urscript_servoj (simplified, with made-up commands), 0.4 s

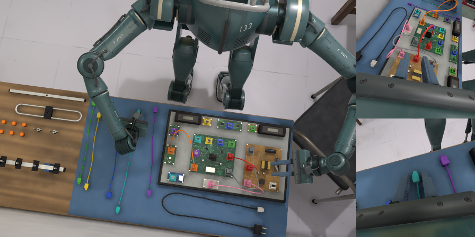R joints 82 43 -108 77 -65 103 34, 375 -281 17, -71 2 -71, 3 100 0, 27. L joints 72 61 -72 81 131 -68 106, 532 248 160, 14 -79 -59, -99 -15 -3, 26. Torso joints 314. Base. Camera 666 -87 1420, -21 -2 -98, -14 99 1
right: servoj([1.4260, 0.7484, -1.8812, 1.3394, -1.1355, 1.8025, 0.5906])
right: rq_move(193)
left: servoj([1.2529, 1.0609, -1.2497, 1.4109, 2.2831, -1.1827, 1.8563])
left: rq_move(195)
set_torso([0.314])
set_base([0.000, 0.000, 0.0000])

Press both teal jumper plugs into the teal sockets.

right: rq_move(255)
